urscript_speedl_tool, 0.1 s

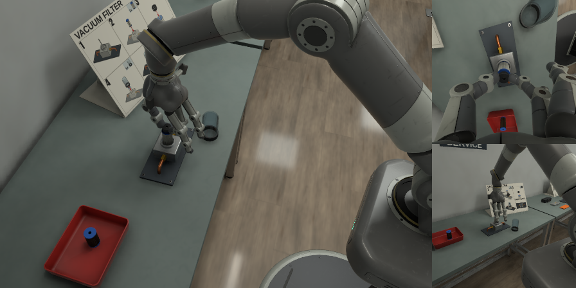R -96 807 706, 0 100 0, 85 0 -52, 16, tips 0 -21 175, 30 94 176, 0 18 177, -30 95 176. Camera 936, 4 78 62, 100 -5 0

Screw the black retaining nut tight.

speedl(in_tool([0.000, 0.000, 0.000, 0.00, 0.00, 0.00]), a=5)
rq_move(253)
set_thumb([0.000, -0.126, 0.069])
set_index([0.000, 0.000, 0.000])
set_middle([0.000, 0.175, 0.115])
set_ring([0.000, 0.000, 0.000])
